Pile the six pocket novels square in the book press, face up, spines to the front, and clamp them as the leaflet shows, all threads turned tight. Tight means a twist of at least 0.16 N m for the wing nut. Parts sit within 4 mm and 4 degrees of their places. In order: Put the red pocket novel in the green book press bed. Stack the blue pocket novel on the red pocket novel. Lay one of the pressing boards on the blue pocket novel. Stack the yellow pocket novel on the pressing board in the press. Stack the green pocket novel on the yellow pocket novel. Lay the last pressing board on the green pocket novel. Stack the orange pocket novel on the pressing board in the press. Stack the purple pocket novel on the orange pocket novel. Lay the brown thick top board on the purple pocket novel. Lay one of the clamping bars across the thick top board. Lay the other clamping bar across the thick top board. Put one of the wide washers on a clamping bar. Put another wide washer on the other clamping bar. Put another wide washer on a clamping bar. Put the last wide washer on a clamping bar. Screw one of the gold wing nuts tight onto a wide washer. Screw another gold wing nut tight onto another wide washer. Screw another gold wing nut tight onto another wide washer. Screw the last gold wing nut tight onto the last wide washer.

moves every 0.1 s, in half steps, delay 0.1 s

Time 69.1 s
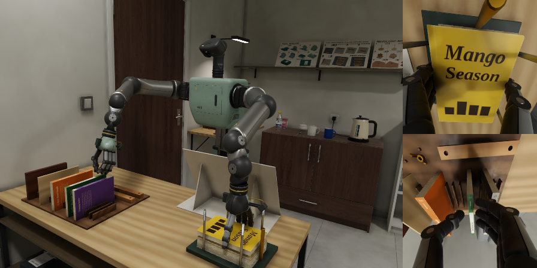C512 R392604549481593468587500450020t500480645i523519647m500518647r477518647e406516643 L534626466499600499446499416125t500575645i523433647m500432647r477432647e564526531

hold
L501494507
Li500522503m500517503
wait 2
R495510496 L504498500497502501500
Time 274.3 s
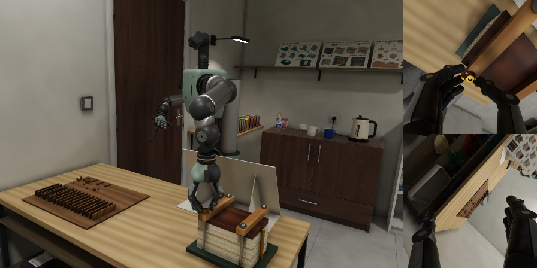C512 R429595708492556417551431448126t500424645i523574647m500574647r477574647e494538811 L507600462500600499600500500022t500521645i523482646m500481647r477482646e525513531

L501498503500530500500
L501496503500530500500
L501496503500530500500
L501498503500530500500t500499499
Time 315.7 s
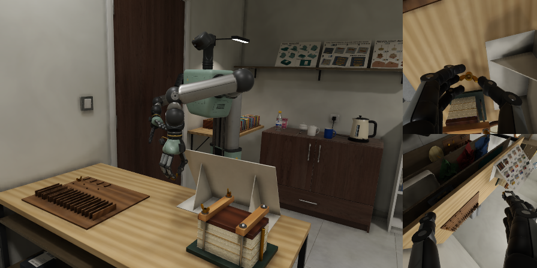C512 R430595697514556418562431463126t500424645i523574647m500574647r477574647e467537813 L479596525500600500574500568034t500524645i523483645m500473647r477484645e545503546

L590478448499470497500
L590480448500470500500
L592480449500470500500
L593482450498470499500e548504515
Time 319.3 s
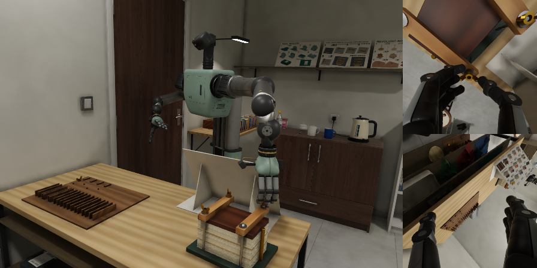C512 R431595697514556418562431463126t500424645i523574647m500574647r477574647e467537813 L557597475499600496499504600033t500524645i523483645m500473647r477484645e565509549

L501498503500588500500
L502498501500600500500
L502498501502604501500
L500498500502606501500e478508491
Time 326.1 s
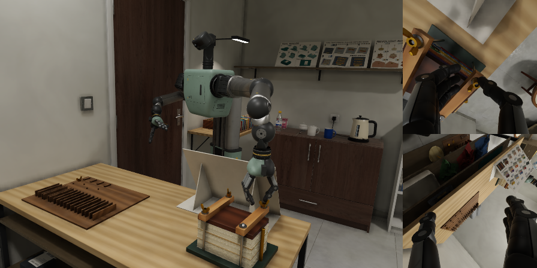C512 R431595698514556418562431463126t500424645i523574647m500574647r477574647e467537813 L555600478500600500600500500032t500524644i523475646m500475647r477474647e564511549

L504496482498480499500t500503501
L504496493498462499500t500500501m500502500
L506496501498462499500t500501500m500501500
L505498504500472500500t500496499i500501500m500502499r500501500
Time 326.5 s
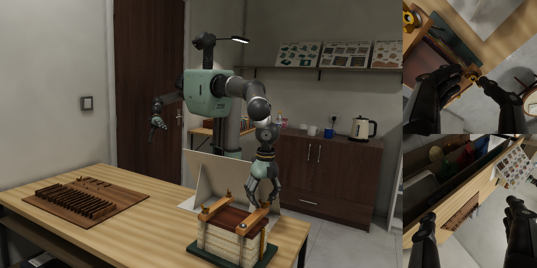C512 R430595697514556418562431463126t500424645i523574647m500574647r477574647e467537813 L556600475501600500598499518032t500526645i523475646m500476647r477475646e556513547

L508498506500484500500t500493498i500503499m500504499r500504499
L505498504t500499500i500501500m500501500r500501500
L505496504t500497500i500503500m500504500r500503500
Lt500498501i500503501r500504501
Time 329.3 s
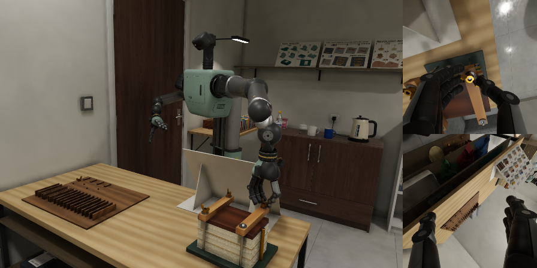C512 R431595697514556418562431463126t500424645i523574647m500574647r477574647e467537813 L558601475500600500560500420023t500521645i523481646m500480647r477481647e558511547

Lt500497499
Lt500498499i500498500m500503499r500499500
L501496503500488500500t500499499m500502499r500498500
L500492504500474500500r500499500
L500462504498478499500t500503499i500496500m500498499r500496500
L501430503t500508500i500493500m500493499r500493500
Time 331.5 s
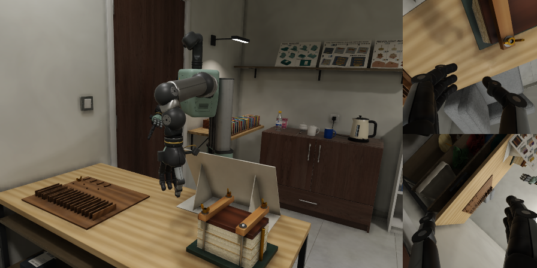C512 R421595722488556418548431446126t500424645i523574647m500574647r477574647e489537821 L474591472500600500545500411047t500533645i523468647m500468647r477468647e502508540

B515495456
B510496469
B505498485
hold
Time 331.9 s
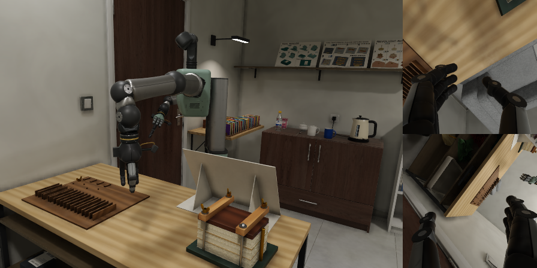C512 R419595733478556420541431441126t500424645i523574647m500574647r477574647e501537822 L443591478500600500534500406047t500533645i523468647m500468647r477468647e475508543

hold
hold
hold
hold
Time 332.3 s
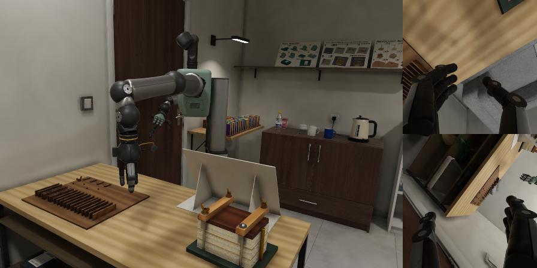C512 R420595732478556420541431440126t500424645i523574647m500574647r477574647e501537822 L443591477500600500534500406047t500533645i523468647m500468647r477468647e474508543

hold
hold
hold
hold
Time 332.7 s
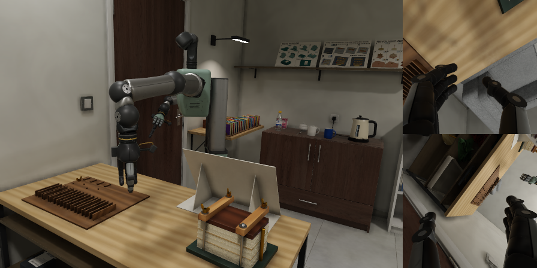C512 R420595732478556420541431441126t500424645i523574647m500574647r477574647e501537823 L443590477500600500534500406047t500533645i523468647m500468647r477468647e473508543

L482502527500504500500
L461508552500508500500
L445508571500510500500
L437510583500512500500
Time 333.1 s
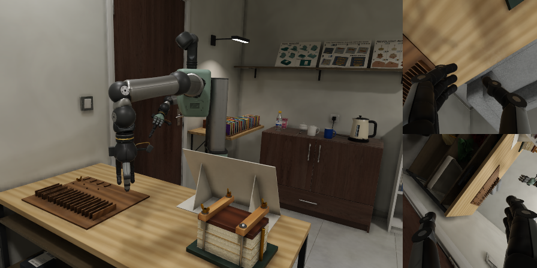C512 R420595732478556420541431441126t500424645i523574647m500574647r477574647e501537823 L437592484500600500531500405047t500533645i523468647m500468647r477468647e479507542

L432512589499512502500
L434514590499512502500
L434514590502512501500
L433514587502514501500
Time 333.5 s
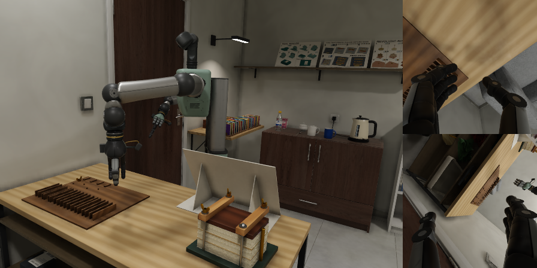C512 R420595732478556420541431441126t500424645i523574647m500574647r477574647e501537823 L423595504500600499522499402047t500533645i523468647m500468647r477468647e483508542

L433514587502514501500e469486505
L433514587502512501500e462486506
L433514587502512501500
L436518586500512500500
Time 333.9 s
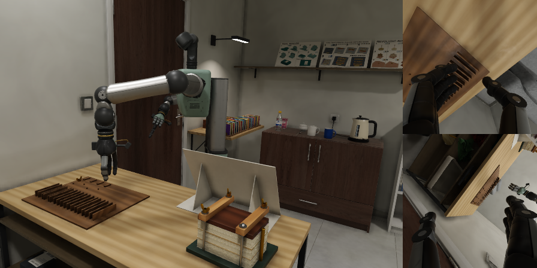C512 R420595732478556420541431441126t500424645i523574647m500574647r477574647e501538823 L408599523500600500512500401047t500533645i523468647m500468647r477468647e476507543

L433516587499514502500
L433518587502514501500
L434518586502512501500
L434518586500512500500
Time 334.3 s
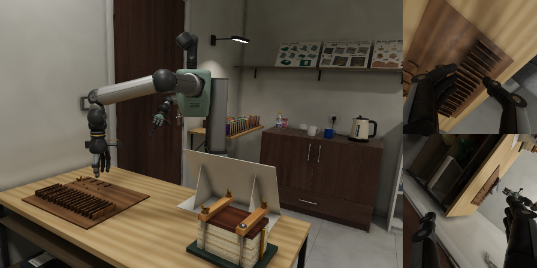C512 R420595732478556420541431441126t500424645i523574647m500574647r477574647e501537822 L393603542501600500503500400047t500533645i523468647m500468647r477468647e464506546

L434518586499512502500e427500531
L433518587502512501500e424500537
L434518586502512501500e423504543
L435520584499514502500e426510546
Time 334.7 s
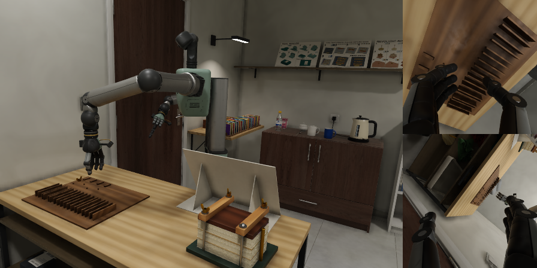C512 R420595733478556420541431441126t500424645i523574647m500574647r477574647e501537822 L379607561501600500494500400047t500533645i523468647m500468647r477468647e448506553

L434522586499514502500e425512553
L434522586502512501500e425512559
L434522586502512501500
L434522586499512502500
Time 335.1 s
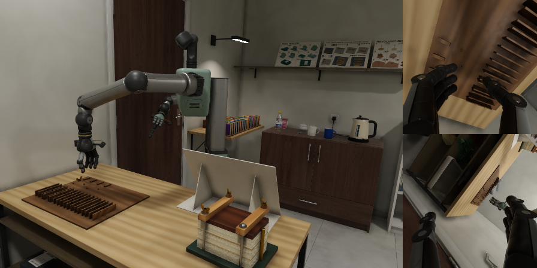C512 R420595733478556420541431441126t500424645i523574647m500574647r477574647e501537822 L364613580500600500484500401047t500533645i523468647m500468647r477468647e431508564

L436522585499512502500
L434522586500514500500
L434524586500514500500
L438526581499512502500
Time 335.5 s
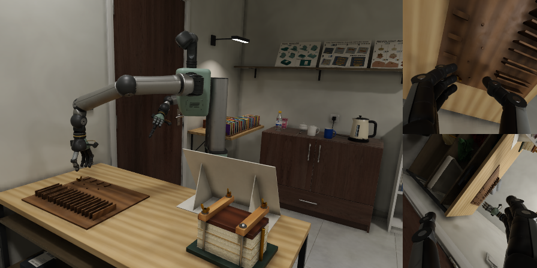C512 R420595733478556420541431441126t500424645i523574647m500574647r477574647e501536822 L349618599501600500474500403047t500533645i523468647m500468647r477468647e417514582

L457538557499508502500
L477548529
L495534506
L501512498
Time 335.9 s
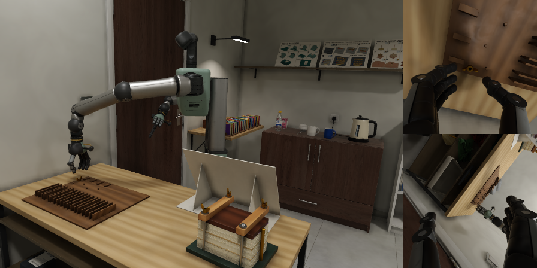C512 R419595733478556420541431441126t500424645i523574647m500574647r477574647e501536822 L341627610501600499470500405047t500533645i523468647m500468647r477468647e408522601

hold
hold
hold
hold
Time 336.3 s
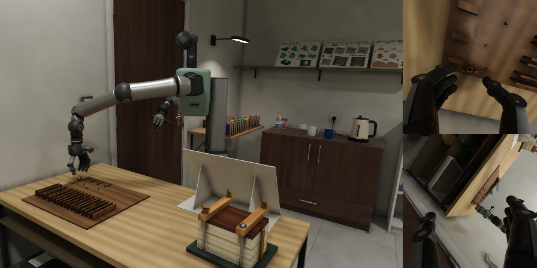C512 R420595733478556420541431441126t500424645i523574647m500574647r477574647e501536822 L341628610500600499470500405047t500533645i523468647m500468647r477468647e408523602

L504498497
L504498495
hold
hold
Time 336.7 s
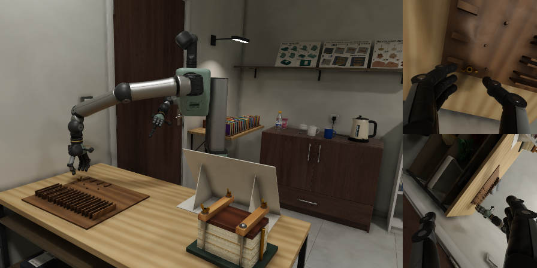C512 R420595733478556420541431441126t500424645i523574647m500574647r477574647e501536822 L341628610500600499470500405047t500533645i523468647m500468647r477468647e408523602

hold
L504522500502504501500
L507542499502506501500t500499500i500501500m500501500r500501500
L507542499
L503528499
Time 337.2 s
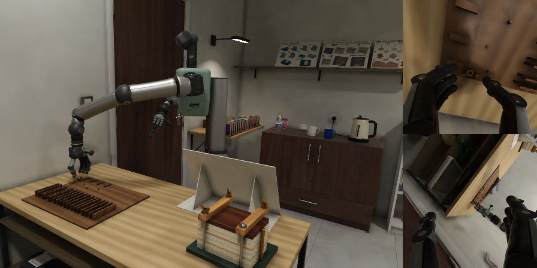C512 R420595733478556420541431441126t500424645i523574647m500574647r477574647e501536822 L342632610500600500467500405047t500533645i523468647m500468647r477468647e408527603

L503514499
L503504499
hold
Lt500498500i500502500m500502500r500502500
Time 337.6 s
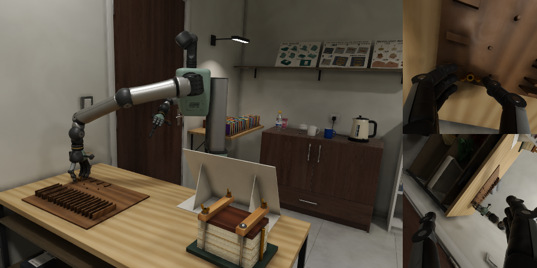C512 R420595733478556420541431441126t500424645i523574647m500574647r477574647e501536822 L341636610500600500467500406046t500532645i523469647m500469647r477469647e408530605

Lt500495500i500505500m500505500r500505500
Lt500495500i500505500m500505500r500505500
Lt500494500i500505500m500505500r500506500
Lt500494500i500505500m500505500r500506500
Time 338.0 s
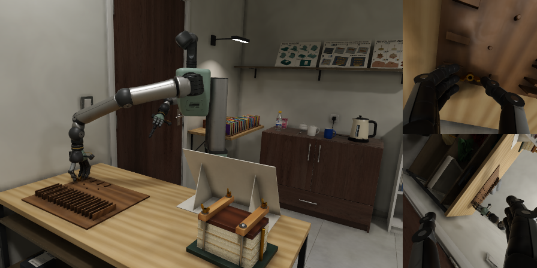C512 R420595733478556420541431441126t500424645i523574647m500574647r477574647e501536822 L341636610500600500467500406038t500529645i523473647m500473647r477473647e408530605

Lt500499500i500505500m500501500
Lt500497499i500501500m500502499r500501499
Lt500493498i500501499m500505498r500501499
Lt500489497i500502499m500507498r500503499
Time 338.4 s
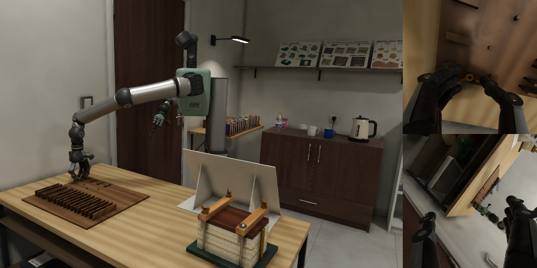C512 R420595733478556420541431441126t500424645i523574647m500574647r477574647e501536822 L341636610500600500467500406036t500527645i523477647m500473647r477478646e408530605

Li500503499r500503499
Lt500490497i500504499m500510498r500504499
L503486499
L504472497m500512498
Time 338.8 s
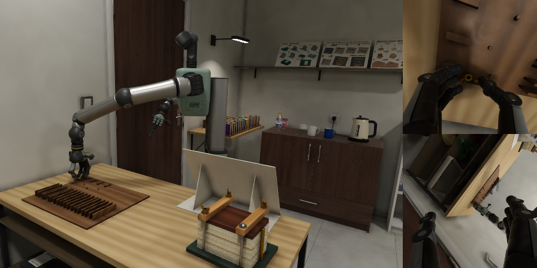C512 R420595733478556420541431441126t500424645i523574647m500574647r477574647e501536822 L342636610500600500467500406034t500524644i523480645m500472647r477481645e408530605

L504454497m500513497r500502500
L504446500
L503462499
hold
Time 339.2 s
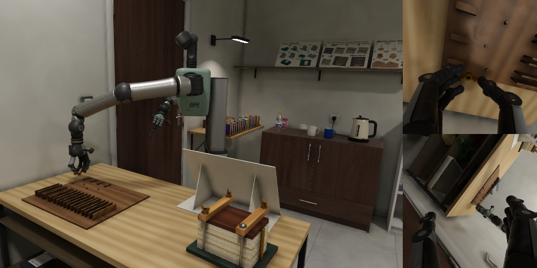C512 R420595733478556420541431441126t500424645i523574647m500574647r477574647e501536822 L341627610499600500467500406034t500523644i523481645m500472647r477483645e409523600

hold
hold
B499501500
B495505503
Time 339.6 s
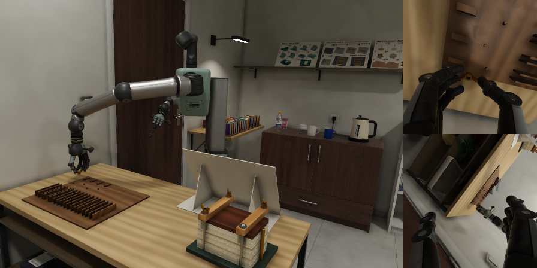C512 R419595733478556420541431441126t500424645i523574647m500574647r477574647e501536822 L341627610500600500467500406034t500523644i523481645m500472647r477483645e409523600

B486513509
L507496495 B476523515
B468532520
B462537524
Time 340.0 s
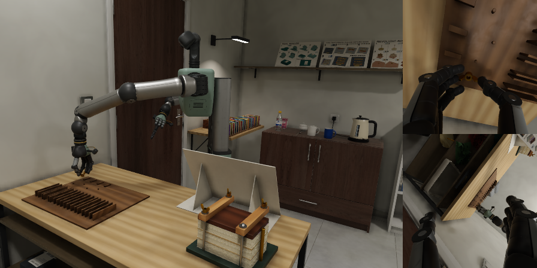C512 R426596725481556419543430442126t500424645i523574647m500574647r477574647e505536818 L352627599500600500470500405034t500523644i523481645m500472647r477483645e418522593

B457541526
B455542527
B457541527
B460538525
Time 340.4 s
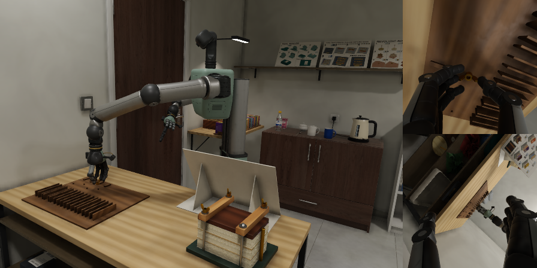C512 R446595704487556418547431446126t500424645i523574647m500574647r477574647e516536804 L382626573500600500478500402034t500523644i523481645m500472647r477483645e446522573

B466532521
B473525517
B483517511
B493508505
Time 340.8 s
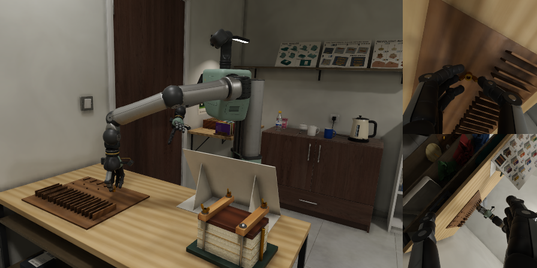C512 R462595690492556418551431448126t500424645i523574647m500574647r477574647e525537794 L406626556499600500484500401034t500523644i523481645m500472647r477483645e471523559

hold
hold
hold
hold
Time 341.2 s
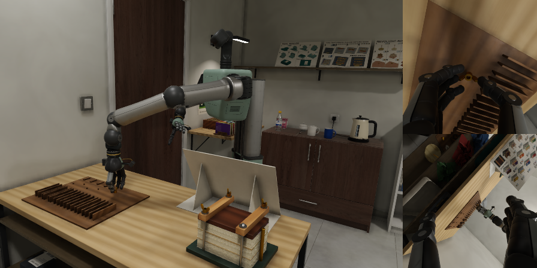C512 R461596690493556417551431449126t500424645i523574647m500574647r477574647e526537793 L406627555500600500484500401034t500523644i523481645m500472647r477483645e474523558

hold
hold
hold
hold
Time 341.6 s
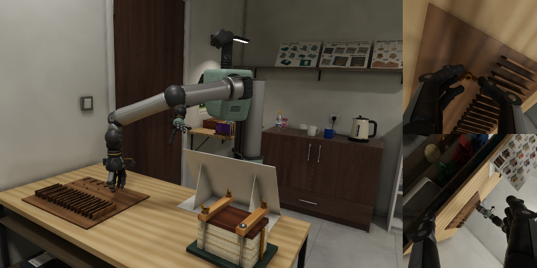C512 R462595690493556417551431449126t500424645i523574647m500574647r477574647e526536792 L407626555500600500484500401034t500523644i523481645m500472647r477483645e475522557

hold
L524486483500494500500
L548472461500488500500
L566462443502484501500
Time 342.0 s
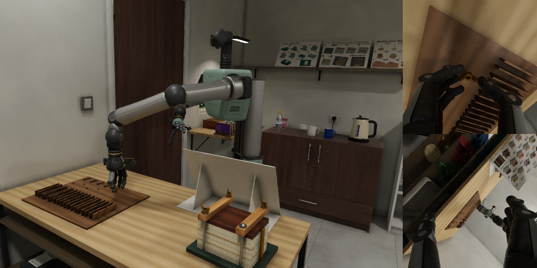C512 R461595690493556417551431449126t500424645i523574647m500574647r477574647e526536792 L409625553500600500487500401034t500523644i523481645m500472647r477483645e476522555

L575458438502482501500
L575454437500482500500
L577456438500482500500t500493498i500501500m500514496
L578456436501480498500
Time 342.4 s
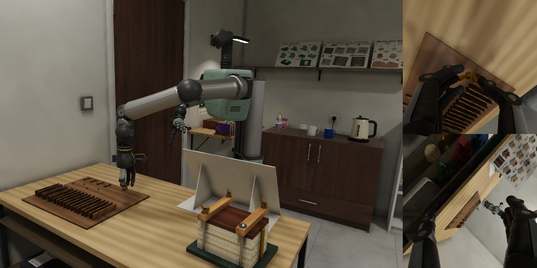C512 R462595690493556417551431449126t500424645i523574647m500574647r477574647e526536792 L424616539499600500500500400034t500523644i523481645m500472647r477483645e490515536

L579458434501480498500e573472451
L579460434501480498500
L579462434500480500500
L578464436500480500500
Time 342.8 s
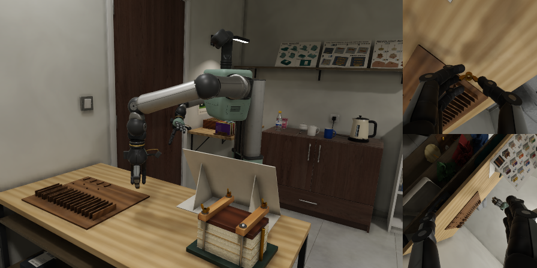C512 R462595690493556417551431449126t500424645i523574647m500574647r477574647e526537792 L441607524500600500516500401034t500524644i523482645m500472647r477483645e508509523

L579466434501480498500
L580468432501480498500e571486477
L582470433500480500500e571480481
L582472433500478500500e570484485
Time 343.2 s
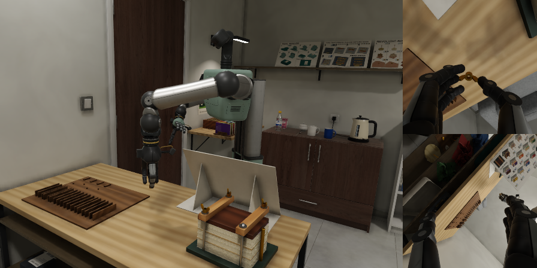C512 R462595690493556417551431449126t500424645i523574647m500574647r477574647e526537792 L458600509500600500530500405034t500524644i523482645m500472647r477483645e525506516

L582474433500478500500e568494489
L582476433500480500500e566498492
L582474433498480499500
L579474434498480499500
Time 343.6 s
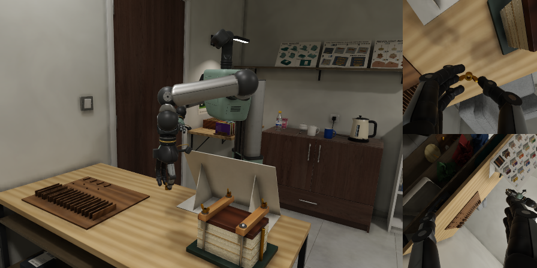C512 R462595690493556417551431449126t500424645i523574647m500574647r477574647e526537792 L475595494499600500545501411034t500524644i523482645m500472647r477483645e541504513

L582478433501478498500
L582482433501478498500
L582482433500480500500e541502502
L580484432500480500500e534496503
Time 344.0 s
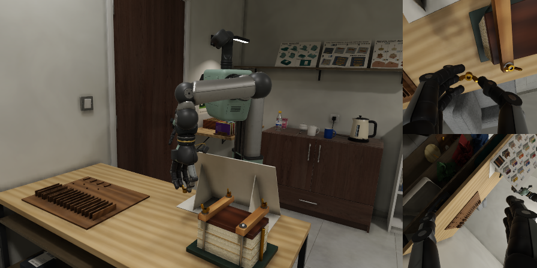C512 R462595690493556417551431449126t500424645i523574647m500574647r477574647e526537792 L492590478499600501559501419034t500524644i523482645m500472647r477483645e553506513

L582488433500478500500e521490503
L582492433500478500500e514492503
L580492432502480501500e502494501
L583494431502480501500
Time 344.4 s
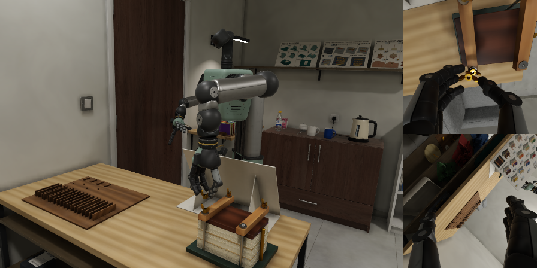C512 R462595690493556417551431449126t500424645i523574647m500574647r477574647e526536792 L510588463498600502571503430034t500524644i523482645m500472647r477483645e560504513

L583496431500478500500
L580498437501478498500
L575498441503480499500
L559504451500484500500
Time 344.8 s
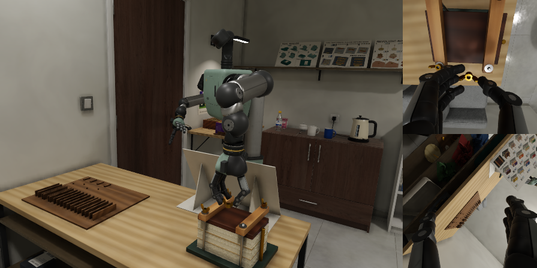C512 R462595689493556417551431449126t500424645i523574647m500574647r477574647e526537793 L527588448497600504581505442034t500524644i523482645m500472647r477483645e555504513

L543512463498488499500
L527512476497494501500e438554503
L512504488497498501500e463538502
hold
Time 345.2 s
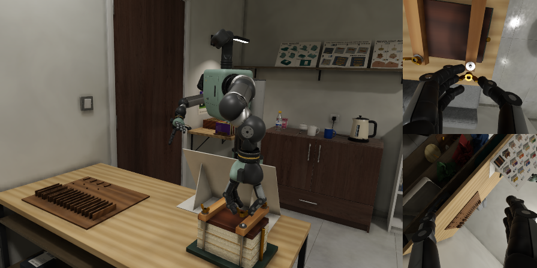C512 R462595689493556417551431449126t500424645i523574647m500574647r477574647e526537793 L535591440497600504585505448034t500524644i523482645m500472647r477483645e539512513

hold
hold
hold
hold
L498496504
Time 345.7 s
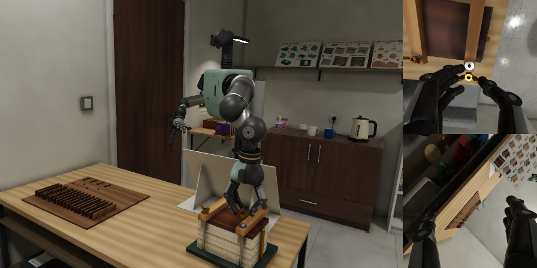C512 R462595690493556417551431449126t500424645i523574647m500574647r477574647e526536792 L535591440497600504585505448034t500524644i523482645m500472647r477483645e538514513

hold
hold
hold
L505510512
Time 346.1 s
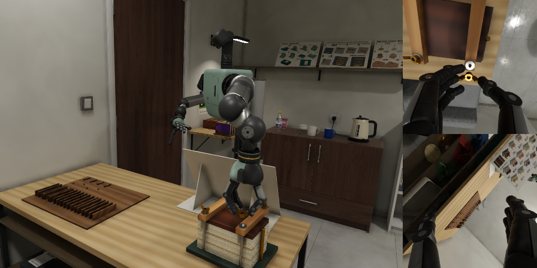C512 R462595689493556417551431449126t500424645i523574647m500574647r477574647e526536793 L535591440497600504585505448034t500524644i523482645m500472647r477483645e538513513

L511520519503500499500e519502498
L511522514e528496498
L505520509
L502516505
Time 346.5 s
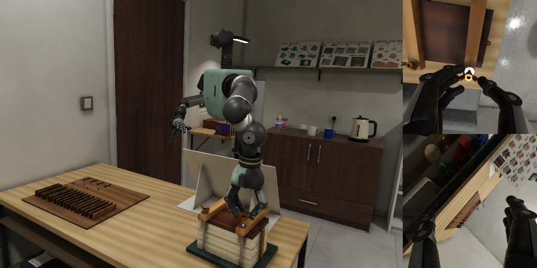C512 R462595689493556417551431449126t500424645i523574647m500574647r477574647e526536792 L536596442497600505585505448034t500524644i523482645m500472647r477483645e541514513

L501512503500502500500
L501504503500516500500
L501500503500534500500
L501496503500564500500
